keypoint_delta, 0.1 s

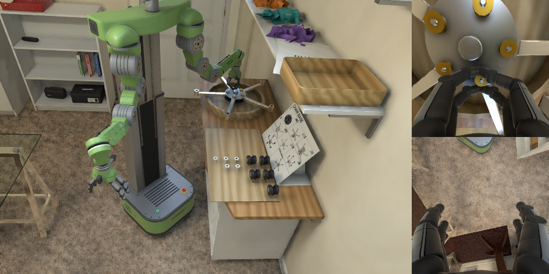R -342 1004 783, 0 100 0, 98 0 -20, 126, tips 18 -74 147, 18 74 147, -18 74 147, -18 -74 147. L 276 1109 1856, -1 100 -3, -100 -1 -3, 0, tips 19 2 139, 18 -4 141, -18 -5 141, -18 5 141. Base. Camera 1978, 5 65 76, 100 -7 0

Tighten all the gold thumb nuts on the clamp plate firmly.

R500499501499500501499500500 L499498506495500502504500502t500486491i500528481m500527481r500472481
